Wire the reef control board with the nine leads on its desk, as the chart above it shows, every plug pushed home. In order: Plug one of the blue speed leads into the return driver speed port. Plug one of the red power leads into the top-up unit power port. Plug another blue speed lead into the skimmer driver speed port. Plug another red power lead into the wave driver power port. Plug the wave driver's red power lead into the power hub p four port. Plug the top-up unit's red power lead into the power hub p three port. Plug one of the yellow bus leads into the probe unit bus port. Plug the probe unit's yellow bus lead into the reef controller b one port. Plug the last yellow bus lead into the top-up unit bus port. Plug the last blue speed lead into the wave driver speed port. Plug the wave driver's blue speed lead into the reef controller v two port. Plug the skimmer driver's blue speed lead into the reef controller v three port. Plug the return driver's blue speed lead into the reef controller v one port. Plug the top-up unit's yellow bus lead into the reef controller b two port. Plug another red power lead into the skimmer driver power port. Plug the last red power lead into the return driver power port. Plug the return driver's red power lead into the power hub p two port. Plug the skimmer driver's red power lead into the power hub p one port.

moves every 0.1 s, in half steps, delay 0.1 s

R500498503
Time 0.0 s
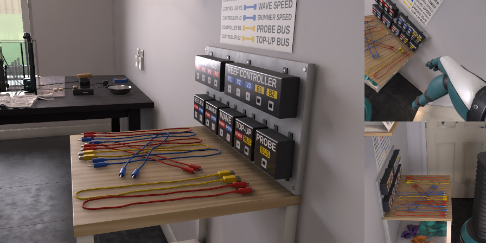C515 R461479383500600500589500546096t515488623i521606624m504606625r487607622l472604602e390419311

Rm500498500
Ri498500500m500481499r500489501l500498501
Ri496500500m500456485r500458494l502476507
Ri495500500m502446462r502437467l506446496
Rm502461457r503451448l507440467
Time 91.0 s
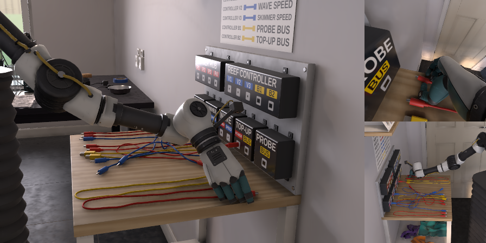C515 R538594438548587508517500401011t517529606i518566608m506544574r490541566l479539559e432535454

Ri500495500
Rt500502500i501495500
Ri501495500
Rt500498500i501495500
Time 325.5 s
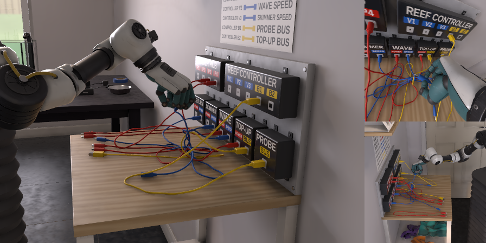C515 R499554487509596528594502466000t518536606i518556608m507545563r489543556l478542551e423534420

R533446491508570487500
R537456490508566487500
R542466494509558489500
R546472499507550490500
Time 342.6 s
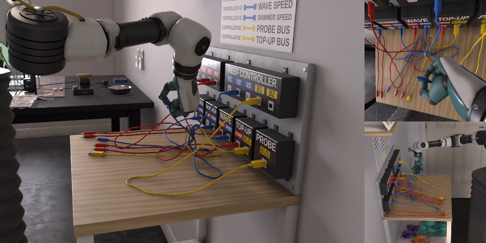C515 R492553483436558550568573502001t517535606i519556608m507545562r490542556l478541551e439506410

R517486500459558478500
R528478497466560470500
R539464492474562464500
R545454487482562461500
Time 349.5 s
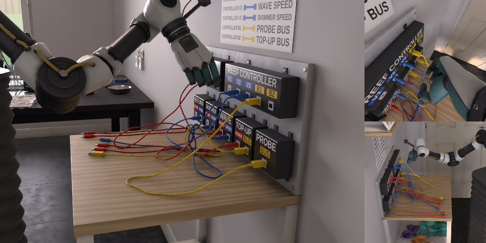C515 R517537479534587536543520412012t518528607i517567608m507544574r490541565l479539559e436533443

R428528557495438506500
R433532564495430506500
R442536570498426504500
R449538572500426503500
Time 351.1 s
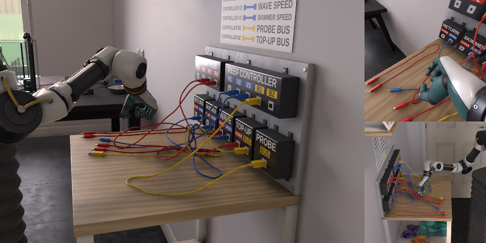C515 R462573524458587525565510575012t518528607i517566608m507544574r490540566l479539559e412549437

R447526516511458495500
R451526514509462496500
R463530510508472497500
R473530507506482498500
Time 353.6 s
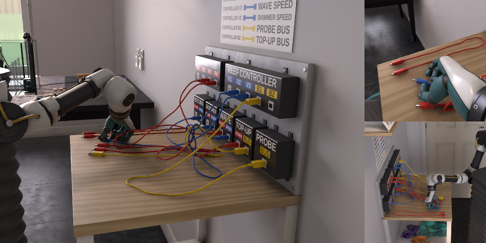C515 R442593532450586508543517589012t518528607i517566608m507544574r490540566l479539559e395557456

R503504508523506488500
R500502503514502492500
R495500496505498496500
hold
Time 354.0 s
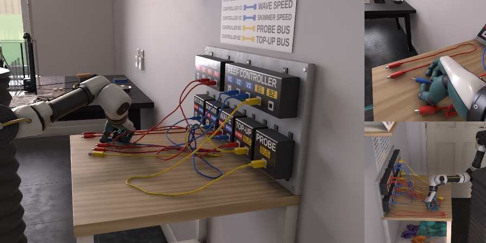C515 R443594534457587522546501589012t518528606i517566607m507544574r490540566l479539559e393557450

R496500498500498500500
hold
hold
Rt499499500
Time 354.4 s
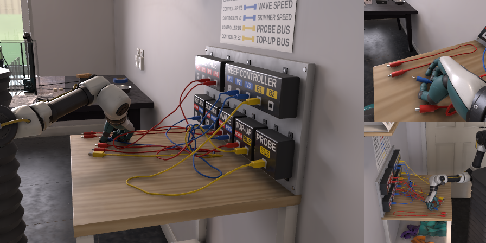C515 R443594534457588522545500589012t518528606i517566608m507544574r490540566l479539559e393557449

Rt500504500i501495500
hold
Ri501495500
Rt499502500i500495500
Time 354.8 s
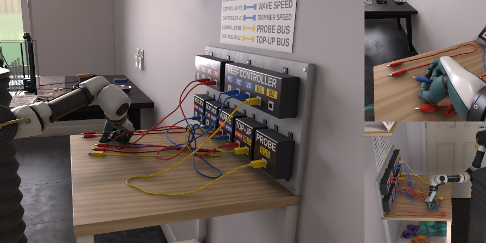C515 R443594533457588522545500589007t518531606i518562608m507544574r490540566l479539559e393557449

Rt499502500i500495500
Rt499502500i500495500
Rt500499500i500499500
Rt500505497i501495497m500500499r500500499l500500499
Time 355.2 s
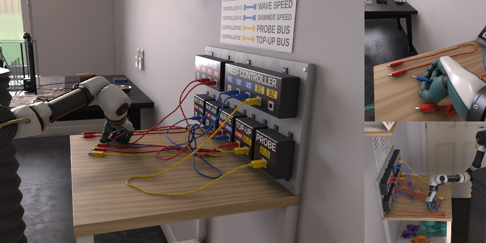C515 R443594533457588522545500589003t518532606i518558608m507544574r490540566l479539559e393557449

Rt501512495i502489494m500500497r500500497l501500498
Rt501516492i503486491l501500497
R498494501t501511495i502490495m500500497r500500497
R498486501t501512494i502489494m500500497r500500497l501501497
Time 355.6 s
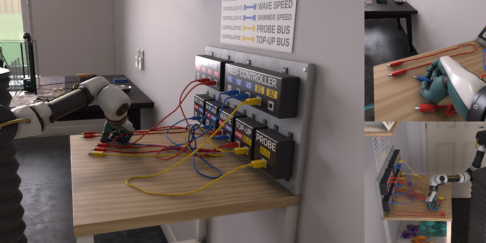C515 R443594533457588521545500589001t518534606i519556607m507544572r490540564l479539557e393557449

R501474502t501508496i502492496m500500497r500500497
R503464500t500506497i500493497m500500497r500500497l500500498
R506456498m500500497r500501497l500500498
R509446496m500500497l500500498
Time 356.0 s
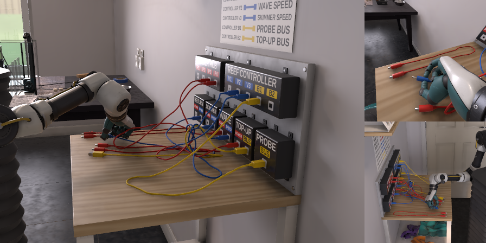C515 R443590533457588521545500589001t518534606i520556608m507544568r490540560l479540554e394557449

R510452497m500500497r500501498l500501498
R506470498
R500490500m500501498r500501498l500501499
hold
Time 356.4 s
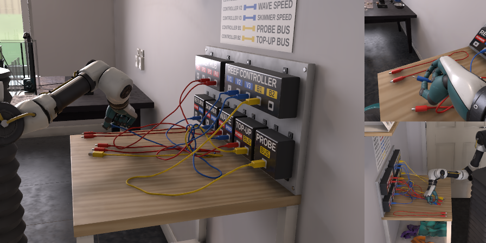C515 R445582532457588522545500589001t517534606i519556608m507544564r490541557l479540552e398556447

hold
Rr499502499l500501500
hold
R501498502
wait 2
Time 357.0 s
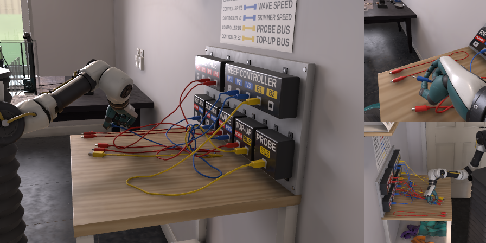C515 R445582532457588522545500589001t517534606i519556608m507545563r490543556l478542551e398556447

R498498501
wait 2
R505488506500510503500
R515476511499520506500
R525460517500532507500
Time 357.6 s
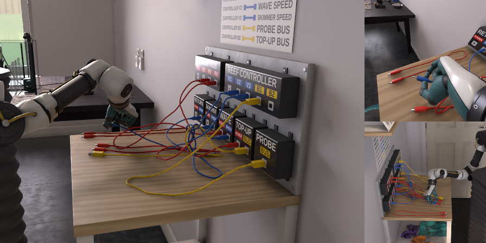C515 R446581533456587523549501587001t517534606i519556608m507545563r489543556l478542551e398556447

R532452516501542509500
R539444513501552512500
R544438510502560513500
R550438503502568513500t500507496i502492495
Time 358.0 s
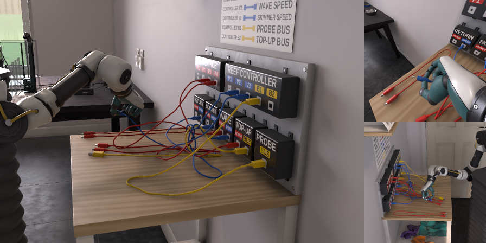C515 R452573536459584535569504572001t517534606i519556608m507545563r489543556l478542551e399556450

R555442497502572513500t500509496i502491495
R559448489502576513500t501510495i502489494
R560456484503576510500t501512494i502488493
R562460477501578509500t502513493i503487492
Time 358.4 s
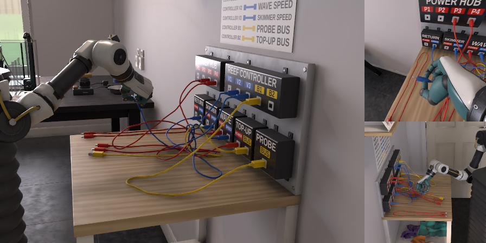C515 R464561536473580554594511531001t517534606i519556608m507545563r489543556l478542551e398557456

R560462471501576509500t502515492i503486491
R561458461499578506500
R561456448495578504500
R561454438491578501500
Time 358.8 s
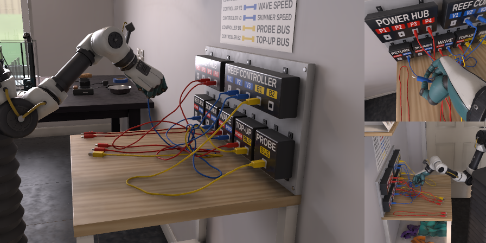C515 R478553530500578563596517478001t517534606i519556608m507545563r489543556l478542551e399556465

R564454431487576499500
R569458432484574499500
R574462436483570500500
R575468443483562500500
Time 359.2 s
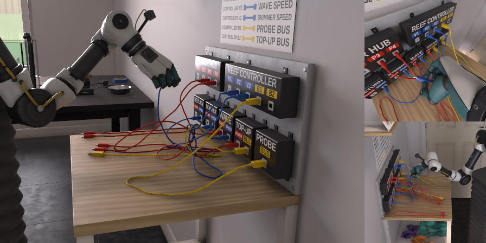C515 R494544515533582547568514428001t517534606i519556608m507545563r489543556l478542551e407552474

R571470448483556500500
R565476453484546502500
R561480458484540502500
R564502468487534502500t501510494i502489493
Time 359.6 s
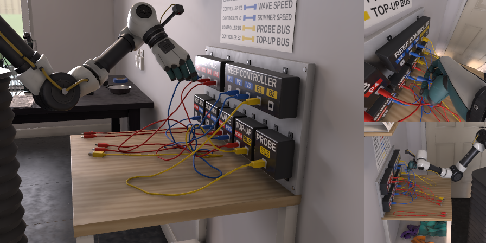C515 R509539503545586523537505407001t517534606i519556608m507545563r489543556l478542551e421543479

R566526482491526501500t500506497i501493496m500500499l500500499
R554540495496516501500
R537536503t501509496i501491495
R516520505t501510495i502490494l501500500
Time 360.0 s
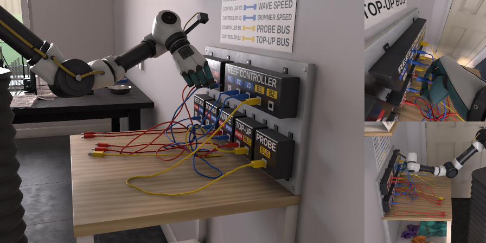C515 R522545500547588510521500402001t516534606i519556608m507545562r489543556l478542550e429535483

Rt501509495
Rt501506496i501493496
R496496501
hold
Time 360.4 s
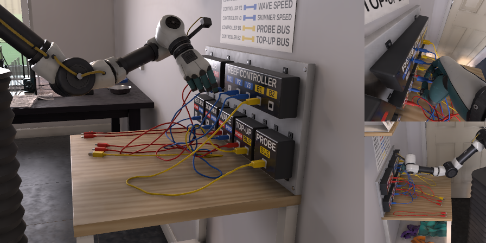C515 R523547500547588510521500402001t517534606i519556608m507545562r489543556l478542550e430534483

Rt500506497
hold
hold
R496494498
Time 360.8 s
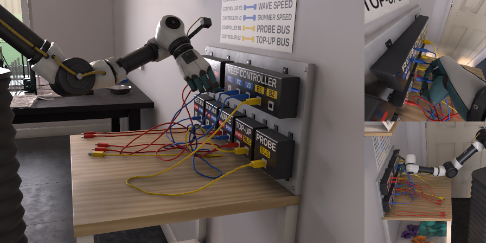C515 R523547500547588510521500402001t516534606i520556608m507545562r489543556l478542550e430534483

hold
hold
hold
R505498504499508498500
R512500506499514498500
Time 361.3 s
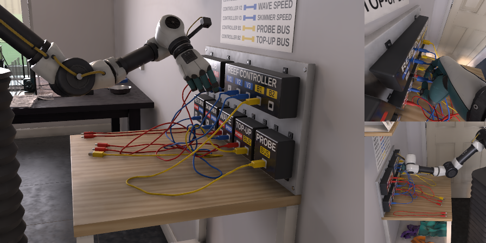C515 R523547500547588511521500402001t516534606i520556608m507545562r489543556l478542550e430535483

R514500505
R510498503
hold
R498492501
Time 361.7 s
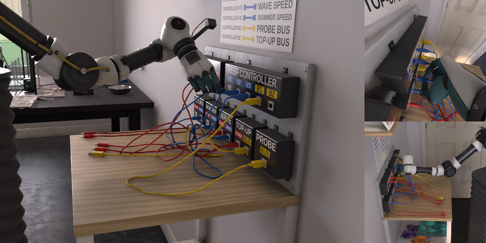C515 R526548501548587507515500401001t516534606i520556608m507545562r489543556l478542550e432531486

R500492503t501506496m500500501
R500492503
R500492503t502507496
R500492503t502509496i501491495
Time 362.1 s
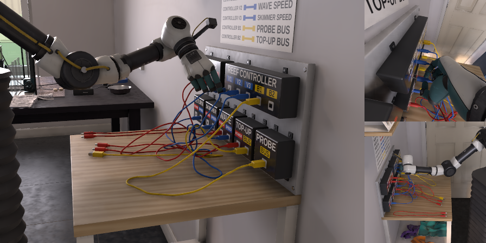C515 R526547501548587507515500401001t516534606i520556608m507545563r489543556l478542550e432531487

R500492503t502510495i501490494
R501492504t502512494i501488493
Rt503513493i502487492
R502494503t503515492i501486491
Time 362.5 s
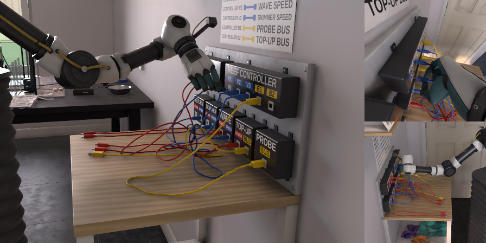C515 R526546501548587507515500401001t516534606i520556608m507545563r489543556l478542550e432530487

R501496502
R500494500t503513493i502487492
R502494499t503514492i502486491
hold
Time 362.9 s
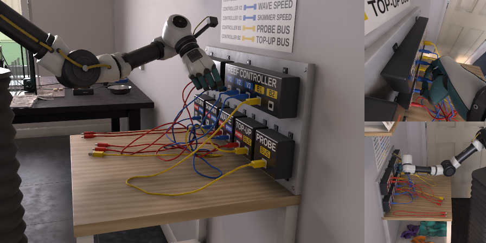C515 R527546502548587507515500401001t516535606i519556608m507545563r489543556l478542550e433530488

Rt503513493i503487492
Rt503514492i503486491
hold
hold
